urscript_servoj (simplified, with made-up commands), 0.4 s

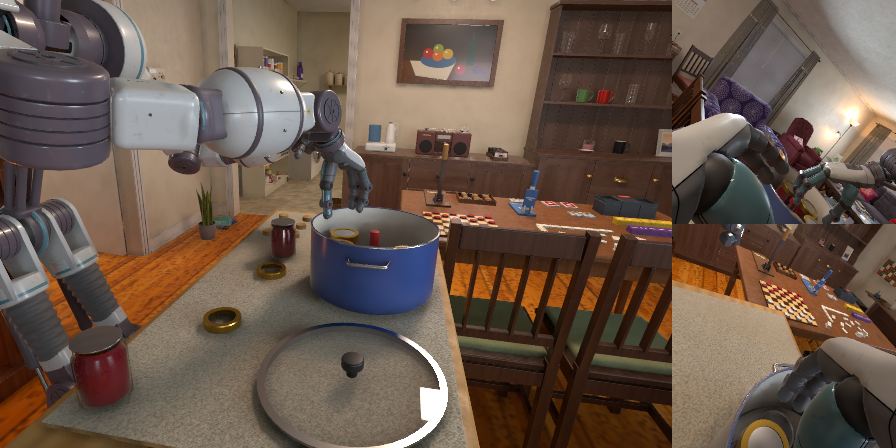R joints 89 31 -83 96 70 -53 12, 724 61 181, 0 1 -100, 58 81 1, 76, tips 20 9 153, 33 105 155, 9 105 155. L joints 13 45 10 104 118 -55 7, 600 332 263, -1 -97 -25, -98 6 -16, 85, tips 21 -5 153, 33 -110 154, 9 -110 154. Torso joints 531. Base. Camera 838 -847 442, -13 94 -32, 99 15 4
right: servoj([1.5522, 0.5454, -1.4437, 1.6729, 1.2131, -0.9240, 0.2042])
right: rq_move(93)
right: set_thumb([0.020, 0.009, 0.153])
right: set_index([0.033, 0.105, 0.155])
right: set_middle([0.009, 0.105, 0.155])
left: servoj([0.2297, 0.7915, 0.1735, 1.8170, 2.0641, -0.9525, 0.1142])
left: rq_move(73)
left: set_thumb([0.021, -0.005, 0.153])
left: set_index([0.033, -0.110, 0.154])
left: set_middle([0.009, -0.110, 0.154])
set_torso([0.531])
set_base([0.000, 0.000, 0.0000])

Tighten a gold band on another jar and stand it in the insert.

right: servoj([1.5294, 0.6160, -1.4160, 1.7472, 1.6880, -1.0457, -0.6167])
right: rq_move(94)
right: set_thumb([0.021, 0.010, 0.153])
right: set_middle([0.009, 0.106, 0.154])
left: servoj([0.2317, 0.7923, 0.1735, 1.8163, 2.0645, -0.9530, 0.1145])
left: rq_move(74)
left: set_index([0.033, -0.111, 0.154])
set_base([0.000, 0.000, -0.0001])
